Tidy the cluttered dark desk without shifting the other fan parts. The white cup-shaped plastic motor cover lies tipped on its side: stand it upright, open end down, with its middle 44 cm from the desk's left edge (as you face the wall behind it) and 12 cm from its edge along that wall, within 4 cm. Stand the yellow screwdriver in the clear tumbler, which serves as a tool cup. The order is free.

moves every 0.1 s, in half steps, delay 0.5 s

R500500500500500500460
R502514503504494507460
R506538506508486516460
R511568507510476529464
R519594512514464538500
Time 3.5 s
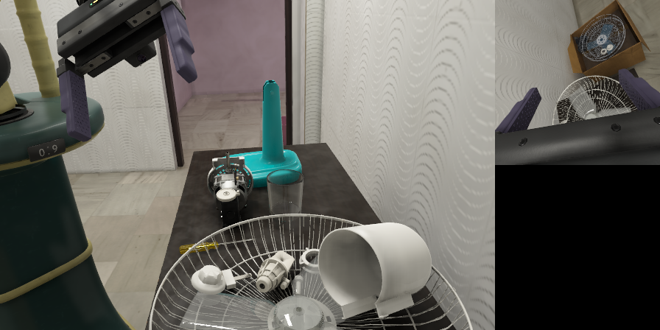C524 R473518326525562426410543506110e416426405

R527604514515452540500
R532604514514442538500
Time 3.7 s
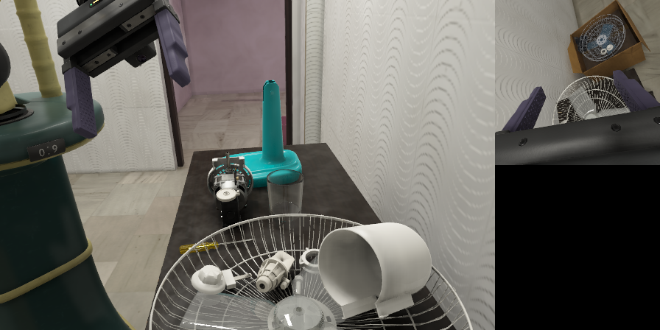C524 R473519327525564427409541505074e417426405

R531586512510444531500
R529562508505452520500
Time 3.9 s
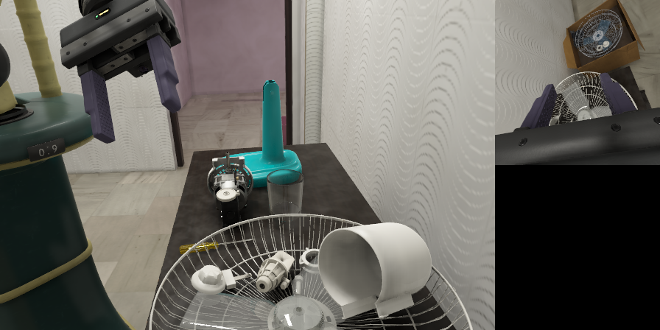C524 R474527327524569432405531498041e421428403

R529546506501456513500
R531540500496454509500
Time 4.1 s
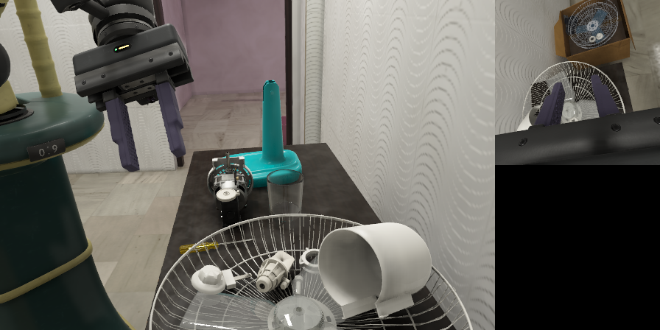C524 R477538329524576440403517483038e429433401

R544542499492444510500
R555540497486434508500
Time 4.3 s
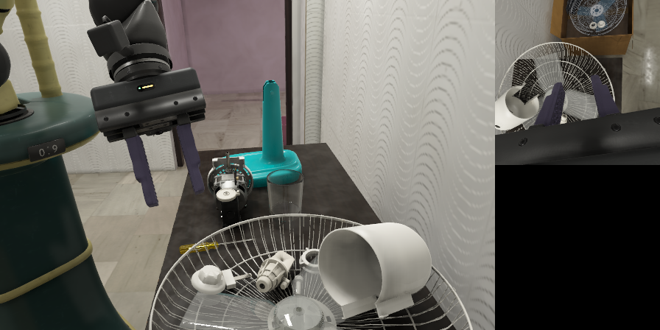C524 R481548330526582449408505462038e435438397

R558534495477432505500
R557524498472432501500e480542409
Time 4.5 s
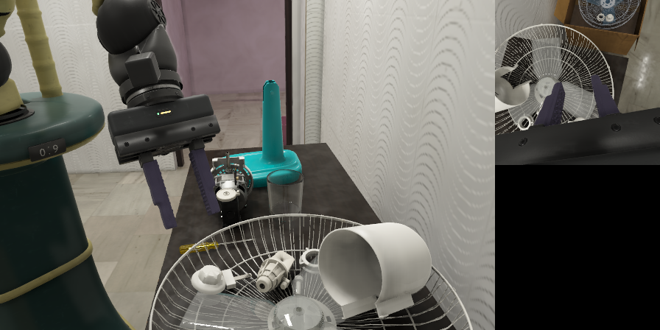C524 R484554331529584454415501447038e435440388

R558514500469432500500e472544407
R556506499467434499500e469548411
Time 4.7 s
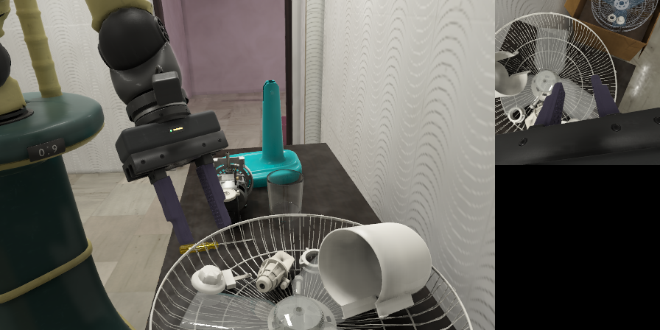C524 R488559331535584458428495431038e434443379

R555502502463436497500e468552417
R554498507460438496500e468554424
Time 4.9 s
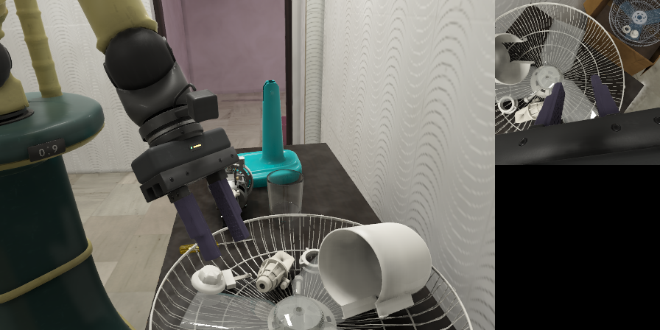C524 R494563330543582461448487416038e433447370

R549494512459440494500e470554432
R547492516459442494500e466560432
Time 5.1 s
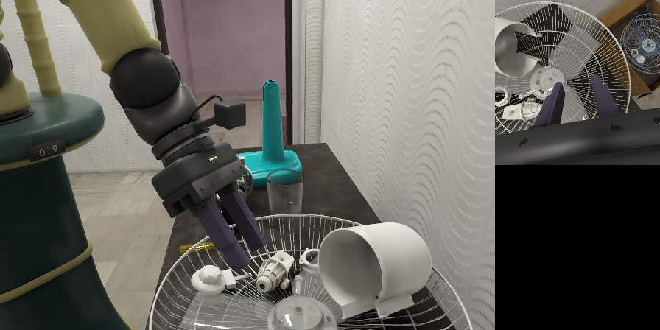C524 R501565330552578465471477407038e431452360

R545492520458444493500e459576424
R540492523458448493500e454588425
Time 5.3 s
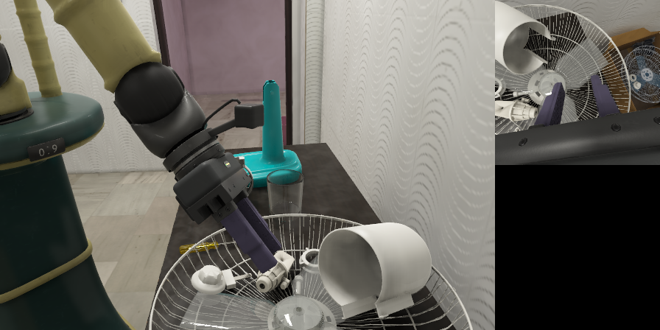C524 R507566330560573468494464407038e428458352

R537490527458450493500e457594433
R535490530460450492500e461592444
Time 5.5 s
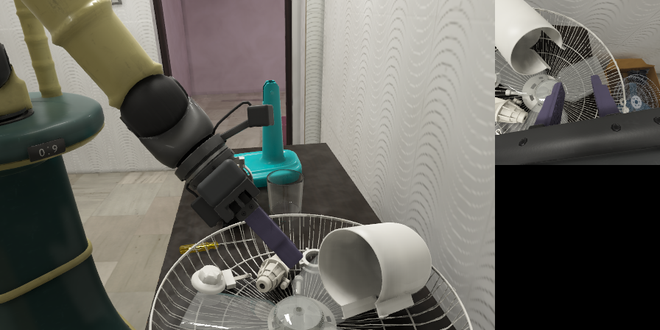C524 R512565332568568472514450414038e425463345

R526492527467460492500e472574461
R517496520478472495500e484552477
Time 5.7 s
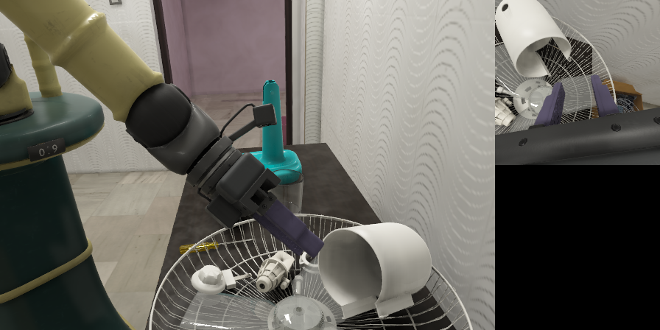C524 R517565334574563477530438428038e421471337

R508498514489486497500e490530487
hold
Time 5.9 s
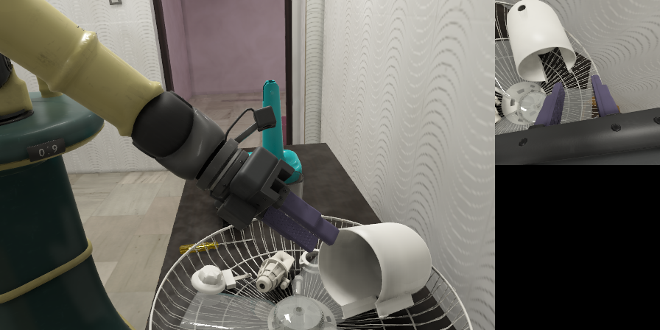C524 R521564337580558482541427445038e416481330

R500498500499498498500
hold
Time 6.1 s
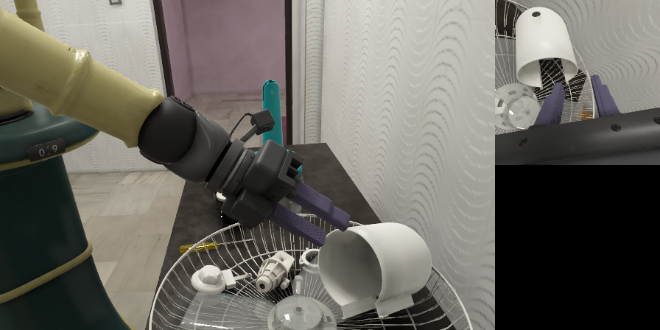C524 R524563340584553487546419463038e413489326

R498500501500500500500
R501502502
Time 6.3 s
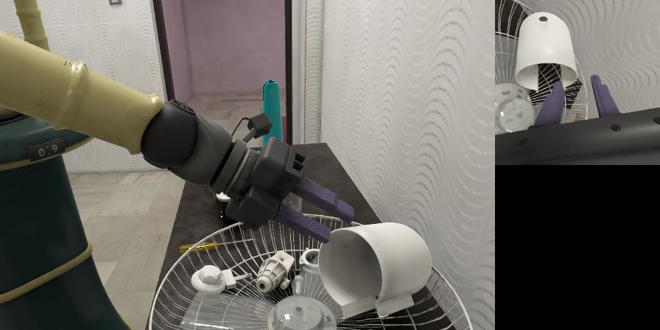C524 R526563341585552490547417469038e413492324

R513512499
R526522496
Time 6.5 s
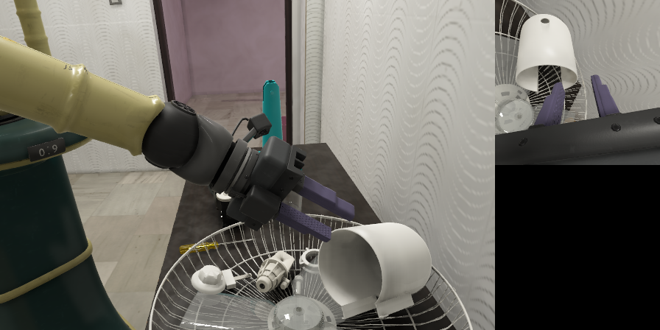C524 R526563341585552490547417470038e412492324

R535528495
R541528494
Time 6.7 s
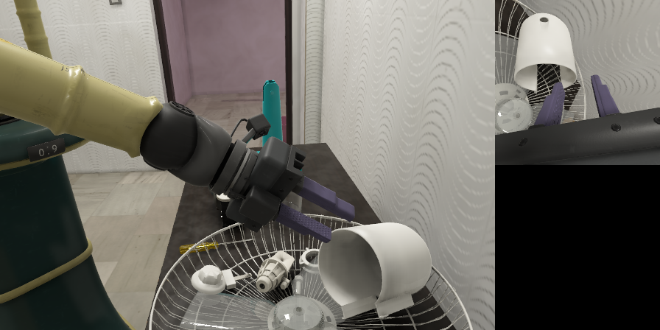C524 R525562341585552490547417470038e412493324

R541526494
R537522496e530530510
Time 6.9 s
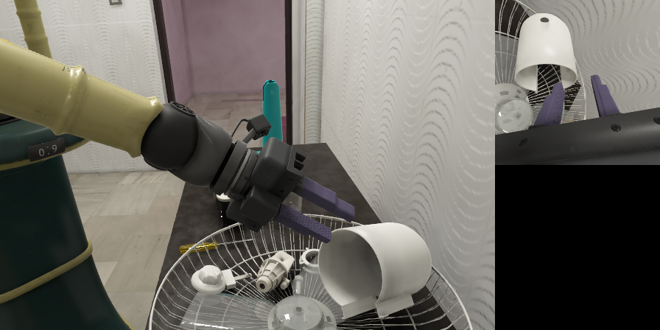C524 R527564341585552490547417470038e413493324

R533520496
R529518494502500499462
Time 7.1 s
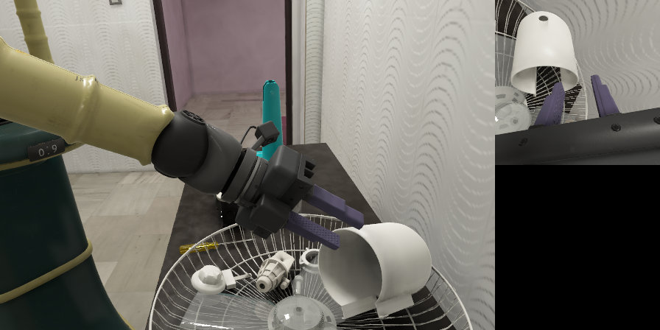C524 R530567340585552490547417470038e416496325

R518512496
hold
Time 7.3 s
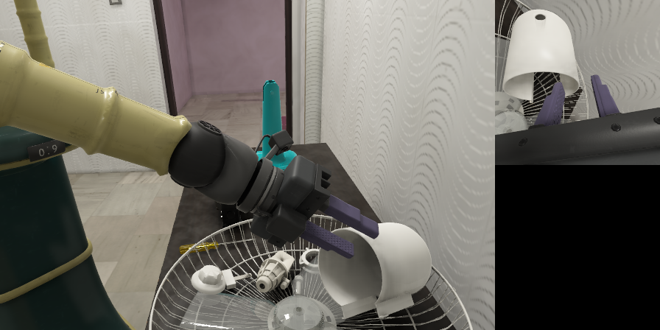C524 R535570339585552490547417470038e420499326

hold
hold
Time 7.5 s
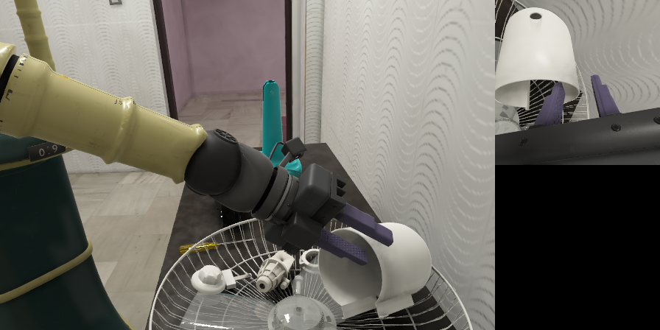C524 R539572339585552490547417470038e423503327

hold
R498496501
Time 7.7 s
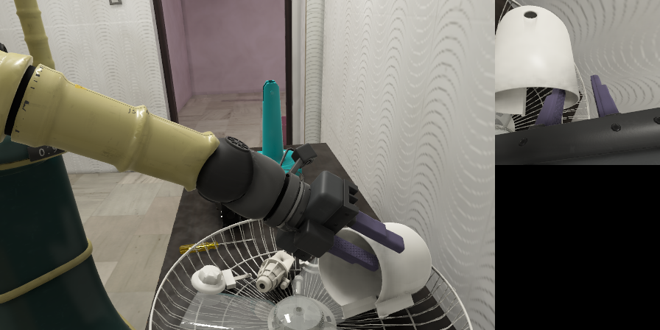C524 R541574338585552491547417469016e425505328

R493476504
R488456503
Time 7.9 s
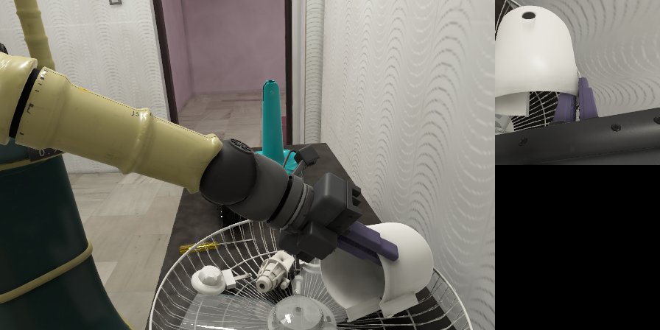C524 R541574338585552491547417470006e425505328

R486448497
R487452494
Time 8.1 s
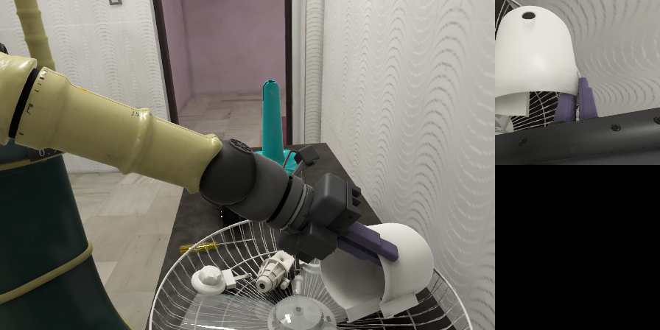C524 R542574338585552491547417469006e425505328

R493468497
hold
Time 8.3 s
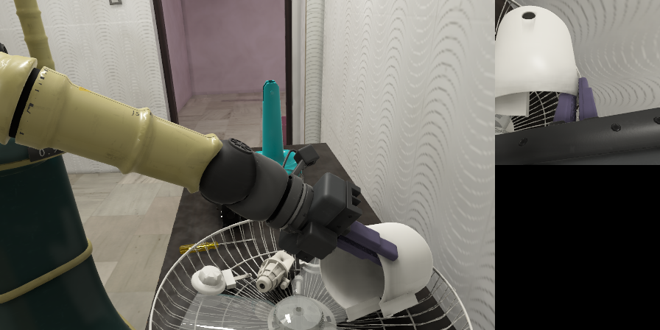C524 R541572339585551491547417470006e425503328

hold
hold
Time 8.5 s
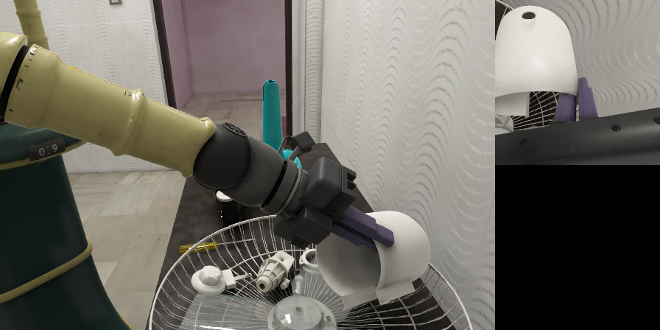C524 R539566339585551491547417470006e423497329

R498498501
R498498504
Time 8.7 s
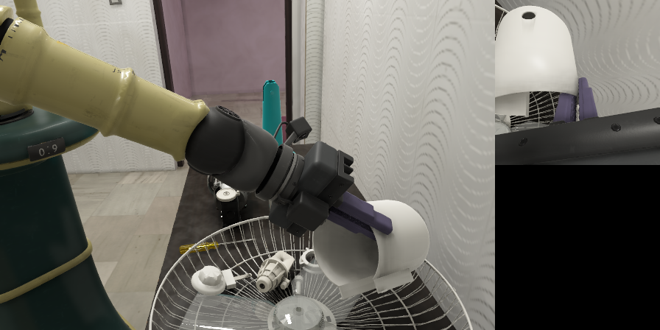C524 R538562338585552491547417470006e422493329

R502492511501498502500
R507476524504492507500
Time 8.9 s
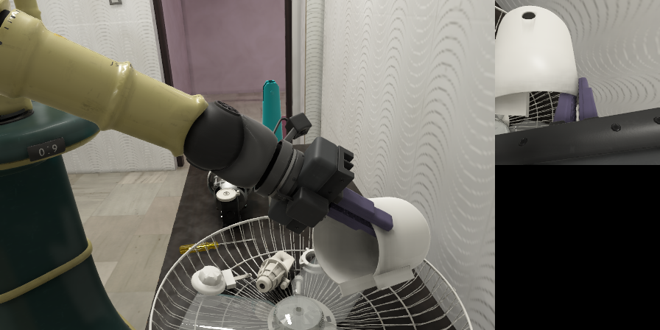C524 R539563338585552491547417469006e422493329

R516466549510484513500
R528468584516478518500
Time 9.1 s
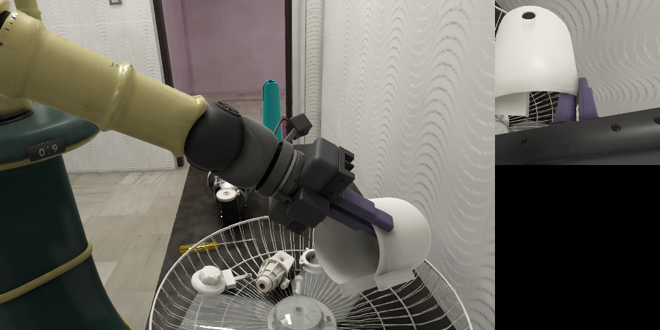C524 R539562338585552491547417470006e422493329

R537478611518476522500
R541486625517474525500
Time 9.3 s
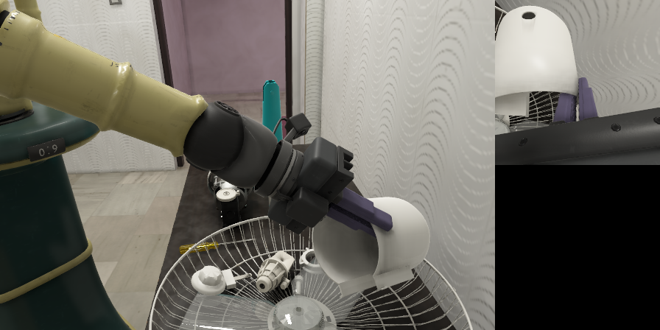C524 R539562339585552491547417470006e423492329

R538496627517472525500
R537504630520472525500
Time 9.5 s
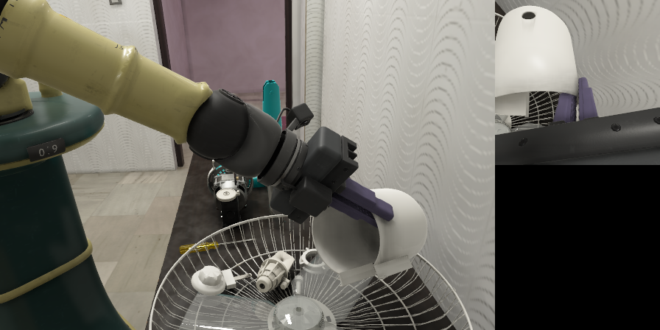C524 R540558344583556498553421470006e426485333

R534520625520472525500
R530536622520470525500
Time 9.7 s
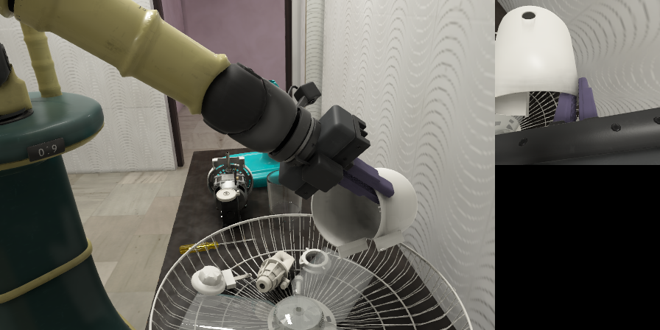C524 R544556356578562510562428470006e434475344

R523562610520470525500e571582571
R517588593519472524500
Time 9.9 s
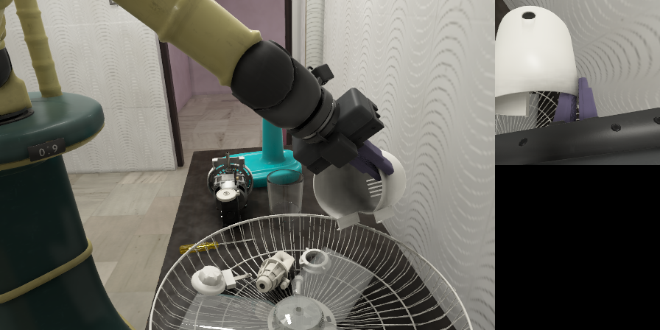C524 R549556370570568522571436472006e444470358

R508596568516478518500
R500592535510484513500
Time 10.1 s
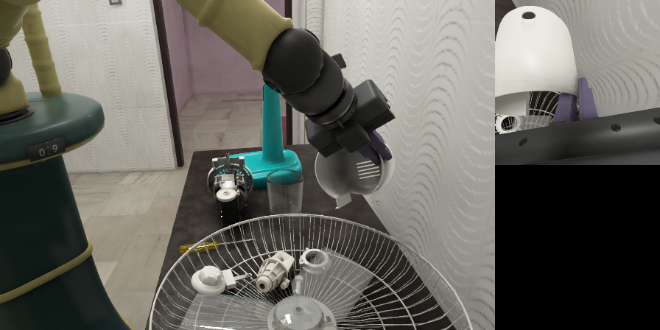C524 R553557383560572535580445475006e453471370

R498572513506492506500e522582517
R499550503504498502500
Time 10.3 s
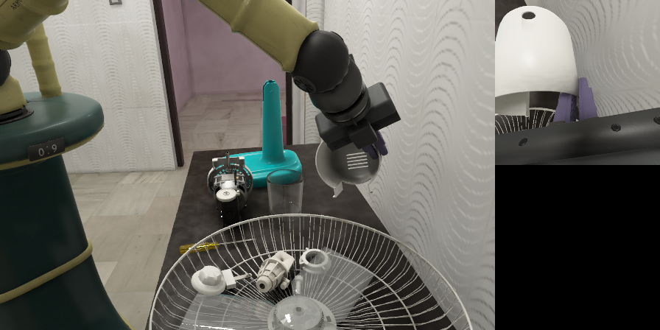C524 R555564396548574546587455481006e461480378

R498528501
R499510498
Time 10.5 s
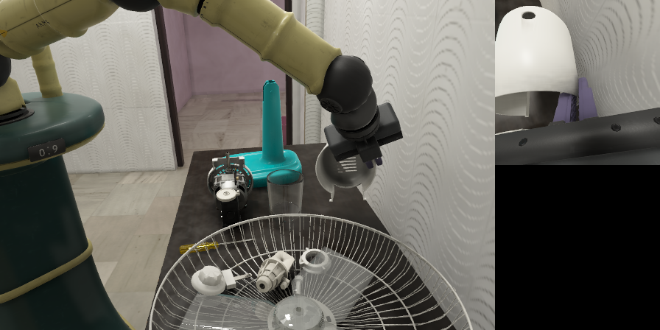C524 R557575404538575555592463487006e467493382

R501500497
R499500498
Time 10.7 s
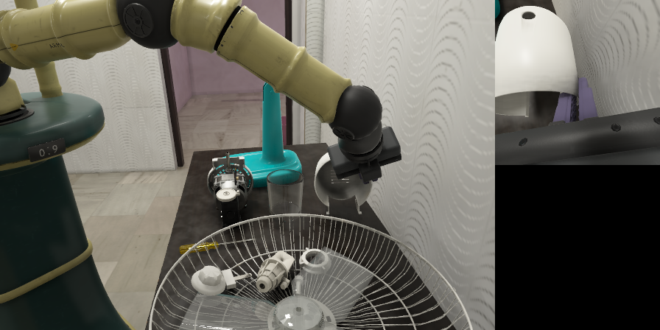C524 R557583405533574558594466490006e469503384

hold
hold
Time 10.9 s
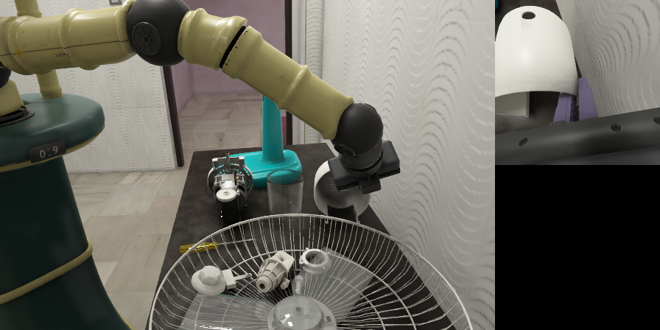C524 R557587406533574558594467490006e470506384

R500500500500498500526
hold
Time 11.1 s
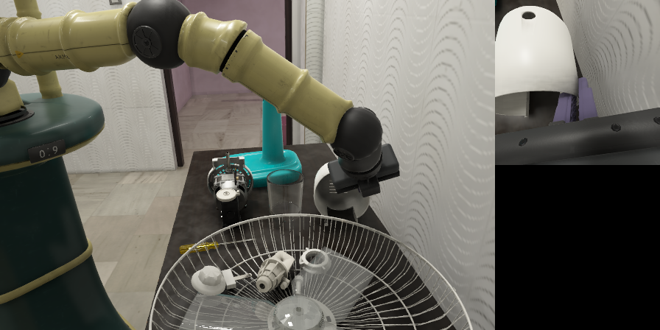C524 R557587405533574558594467489006e470506384

hold
hold
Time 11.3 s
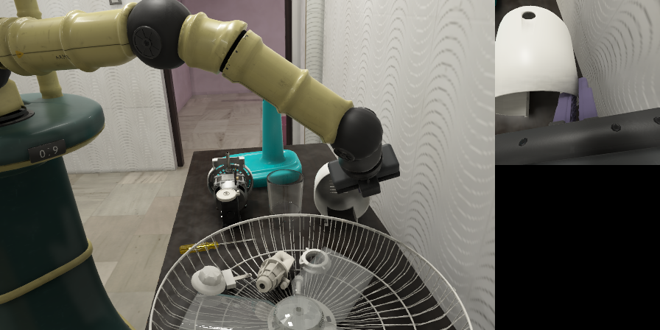C524 R557587405533574558594467489006e469506384

R496490493
R488474484
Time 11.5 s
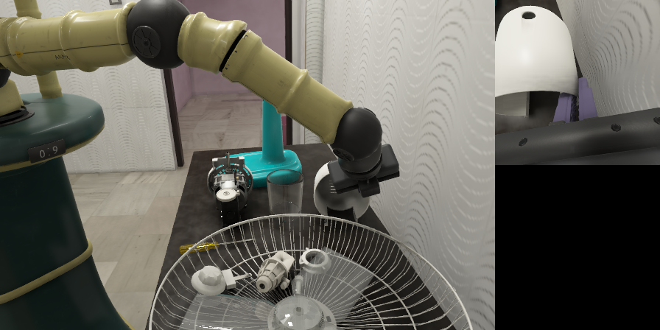C524 R557587405533574559594467490014e470507384

R481458472494502501500
R472450461484506505500
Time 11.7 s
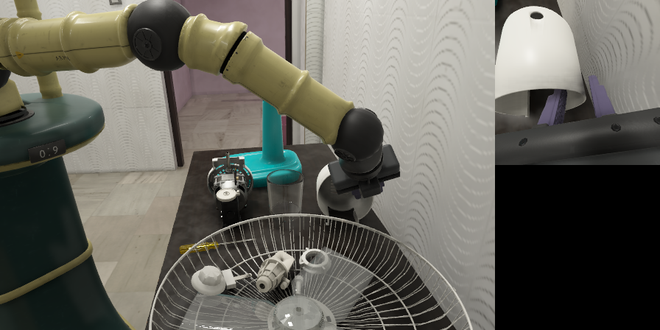C524 R557587405533574559594467490032e470507384

R464454468470510509540
R457464491450514514540
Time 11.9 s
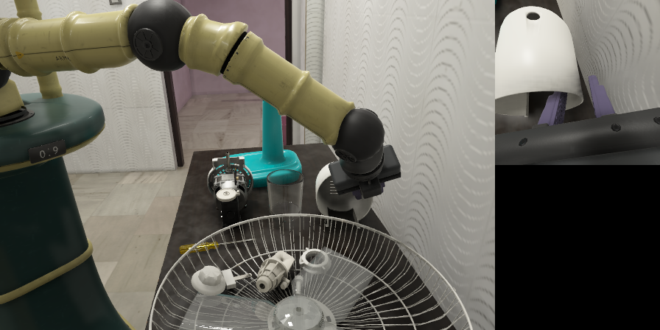C524 R556587405532574559594467490032e469506384

R458480516438518517540e495400630
R468490536438518517540e496436655
